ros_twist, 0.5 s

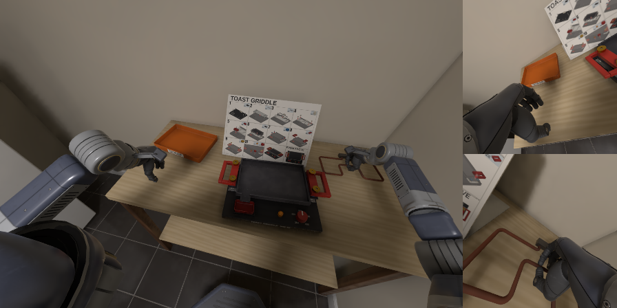R 698 -389 57, 3 0 -100, 100 -7 3, 0, tips 17 37 106, 19 55 108, 6 44 67, -9 40 59, -21 40 53. L 399 333 191, 0 0 -100, -98 -22 0, 40, tips 15 -20 124, 21 -74 125, 4 -75 125, -12 -75 122, -27 -77 110. Base. Camera 113 17 627, 69 15 -71, 21 -98 0

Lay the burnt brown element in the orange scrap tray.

right_twist: {linear: {x: -0.087, y: 0.066, z: 0.158}, angular: {x: 0.00, y: 0.00, z: -0.08}}
right_gripper: {position: 0.000}
right_thumb: {thumb_x: 0.000, thumb_y: 0.000, thumb_z: 0.000}
right_index: {index_x: 0.000, index_y: 0.000, index_z: 0.000}
right_middle: {middle_x: 0.000, middle_y: 0.002, middle_z: -0.007}
right_ring: {ring_x: -0.001, ring_y: 0.003, ring_z: -0.004}
right_little: {little_x: -0.001, little_y: 0.003, little_z: -0.004}
left_twist: {linear: {x: 0.000, y: 0.000, z: 0.000}, angular: {x: 0.00, y: 0.00, z: 0.00}}
left_gripper: {position: 0.040}
left_thumb: {thumb_x: 0.000, thumb_y: 0.000, thumb_z: 0.000}
left_index: {index_x: 0.000, index_y: 0.000, index_z: 0.000}
left_middle: {middle_x: 0.000, middle_y: 0.000, middle_z: 0.000}
left_ring: {ring_x: 0.000, ring_y: 0.000, ring_z: 0.000}
left_little: {little_x: 0.000, little_y: 0.000, little_z: 0.000}
cmd_vel: {linear: {x: 0.000, y: 0.000}, angular: {z: 0.000}}
